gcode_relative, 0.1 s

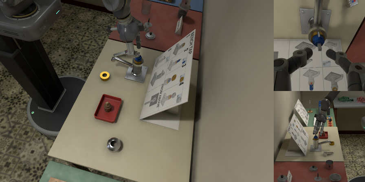R 591 30 187, 32 14 -94, -4 99 14, 30, tips 0 -27 175, 30 119 162, 0 26 178, -30 119 161. Camera 695 -588 786, -7 54 -84, 97 24 8

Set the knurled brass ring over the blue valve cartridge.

G91 G1 X-15.8 Y-8.8 Z-3.9 A-2.0 B1.1 C3.8 S62.9
M100 (thumb) 0.0 -1.9 0.0
M100 (middle) 0.0 2.0 0.0
